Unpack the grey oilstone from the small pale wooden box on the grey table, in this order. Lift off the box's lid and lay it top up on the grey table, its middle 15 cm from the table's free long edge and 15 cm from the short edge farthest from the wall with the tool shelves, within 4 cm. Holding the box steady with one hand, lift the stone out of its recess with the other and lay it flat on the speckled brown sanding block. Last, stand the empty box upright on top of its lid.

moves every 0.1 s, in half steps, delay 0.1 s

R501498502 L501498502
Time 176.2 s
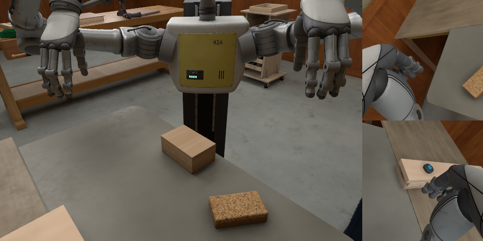C530 R439552389500600500491500400104t509490633i525612635m507613635r489613631e382541464 L556543362500600500509500600104t509510633i525388635m507387635r489387631e634528420

hold
Rr500489501
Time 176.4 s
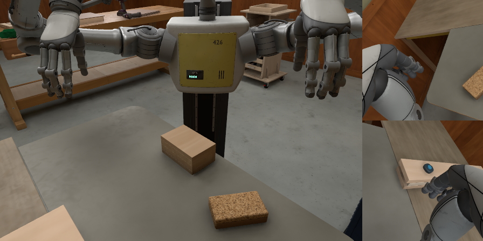C530 R439551389500600500491500400104t509490633i525612635m507613635r489613631e382541464 L556543362500600500509500600104t509510633i525388635m507387635r489387631e634528420

Rr499455493
R503498503i501500500r499438468
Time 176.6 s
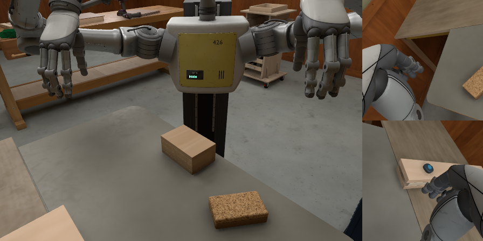C530 R439552389500600500491500400104t509490633i525612635m507613635r488593632e382541464 L556543362500600500509500600104t509510633i525388635m507387635r489387631e634528420

Rr500449443
Rr500478451
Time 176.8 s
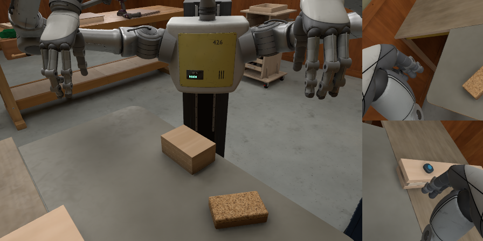C530 R439552389500600500491500400104t509490633i526612635m507613635r488547597e382541464 L556543362500600500509500600104t509510633i525388635m507387635r489387631e634528420

Rr501496475
hold
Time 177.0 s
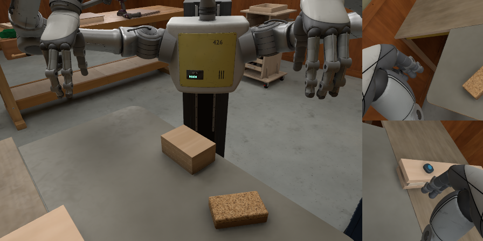C530 R439552389500600500491500400104t509490633i526612635m507613635r488543573e382541464 L556543362500600500509500600104t509510633i525388635m507387635r489387631e634528420

Rr501500498
hold
Lr499511501
Lr499545493
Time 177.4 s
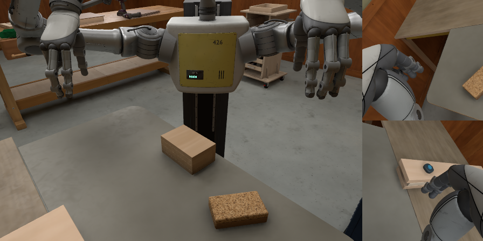C530 R439552389500600500491500400104t509490633i526612635m507613635r489543571e382541464 L556543362500600500509500600104t509510633i525388635m507387635r489387631e634528420

Li501500500r500563468
Lr501551444
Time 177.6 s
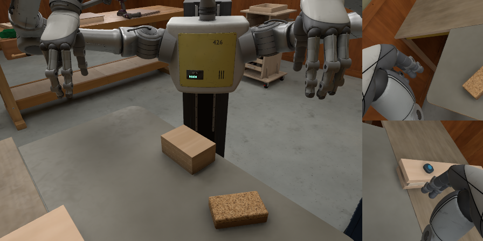C530 R439552389500600500491500400104t509490633i526612635m507613635r489543571e382541464 L556543362500600500509500600104t509510633i525388635m507387635r487421628e634528420

Lr502522452
hold
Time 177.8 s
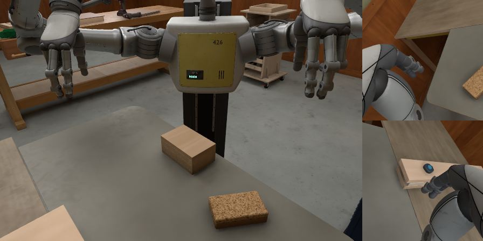C530 R439552389500600500491500400104t509490633i526612635m507613635r489543571e382541464 L556543362500600500509500600104t509510633i526388635m507387635r489456586e634528420

Lr500500492
Rt500502501i500499500
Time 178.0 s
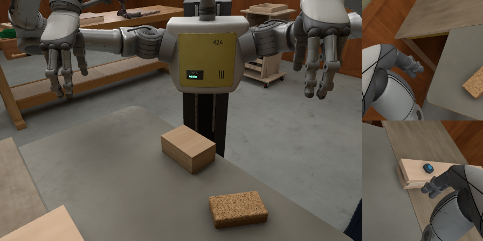C530 R439552389500600500491500400104t509490633i526612635m507613635r489543571e382541464 L556543362500600500509500600104t509510633i526388635m507387635r489457573e634528420

R516506503500506500500t501505501i500496501m500496500
R537516503500512500500i500495500m500495500
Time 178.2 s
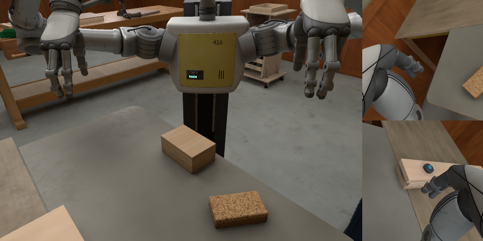C530 R439552389500600500490500400104t509491633i526611635m507612635r489543571e383541463 L556543362500600500509500600104t509510633i526388635m507387635r489457571e634528420

R560528503500520500500m500495500
R579538503500526500500t500501500
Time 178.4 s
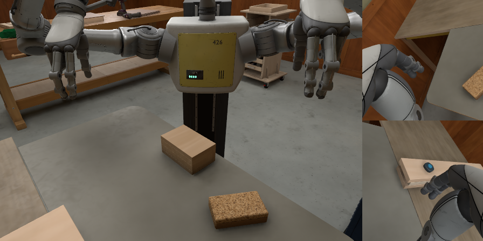C530 R443554389500600500485500401098t509494634i526607636m506608635r489543571e385541459 L556543362500600500509500600104t509510633i526388635m507387635r489457571e634528420

R588544504500530500500e546480436
R592544505500532500500e554456440
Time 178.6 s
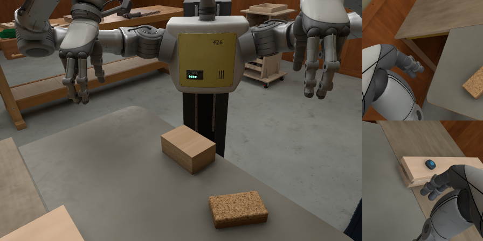C530 R452559389501600500475500403096t509495634i526606635m506607635r489543571e390540453 L556543362500600500509500600104t509510633i526388635m507387635r489457571e634528420

R593544507500532500500t499500500i500497501m500497500e564442441
R595544506500532500500t499511502i499493502m500492500r500501497e576442437
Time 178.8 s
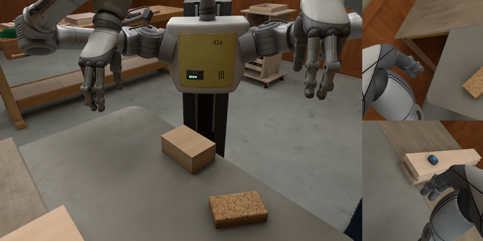C530 R462564390500600500463500407095t510495634i526606635m506607635r489543571e396533447 L556543362500600500509500600104t509510633i526388635m507387635r489457571e634528420

R592546505500532500500t500501499i500501500m500501500r500501500e586444435
R592546503500532500500r500500501e595444437
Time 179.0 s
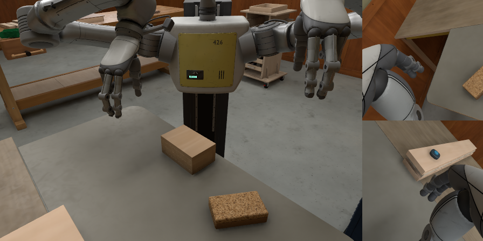C530 R469567390500600500456500410090t510497635i525603636m506603635r489543570e400530443 L556543362500600500509500600104t509510633i526388635m507387635r489457571e634528420

R590544504500532500500e603444442
R586542505500532500500e608446451
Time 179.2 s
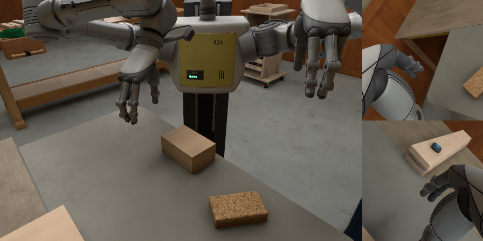C530 R481574390500600500443500418093t510497634i526606636m507606635r489544571e415521434 L556543362500600500509500600104t509510633i526388635m507387635r489457571e634528420

R578538506500528500500t500499500e603452461
R567534505499524498500e595462470
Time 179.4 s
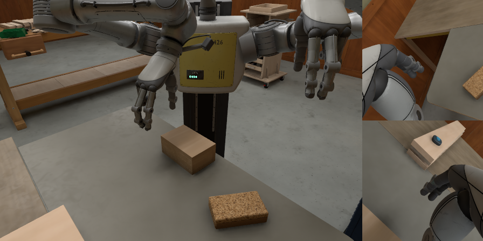C530 R490579391499600501434500425095t510496633i526607635m507607635r489543571e427516430 L556543362500600500509500600104t509510633i526388635m507387635r489457571e634528420

R556528503499520498500e578476476
R545522502499516498500e565486480
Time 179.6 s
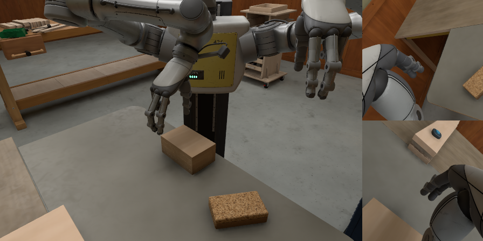C530 R495581391499600500429500429095t510496633i526607635m507607635r489543571e431514428 L556543362500600500509500600104t509510633i526388635m507387635r489457571e634528420

R528514503500510500500e544494487
Re517500494
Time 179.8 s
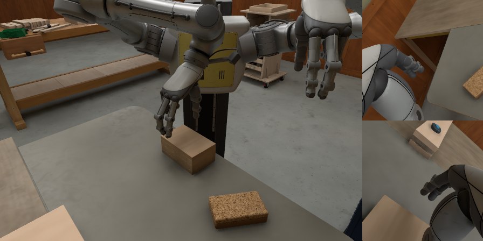C530 R501584391500600500424500435095t510496634i526607635m507607635r489543571e441511426 L556543362500600500509500600104t509510633i526388635m507387635r489457571e634528420

hold
R497498503499500498500
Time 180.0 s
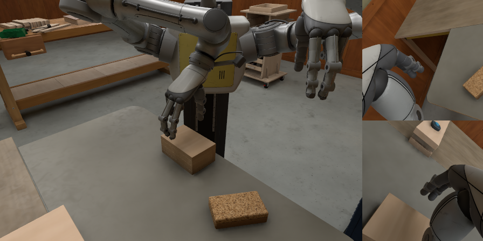C530 R502585391499600500423500436095t510496634i526607635m507607635r489543571e441511426 L556543362500600500509500600104t509510633i526388635m507387635r489457571e634528420

hold
hold
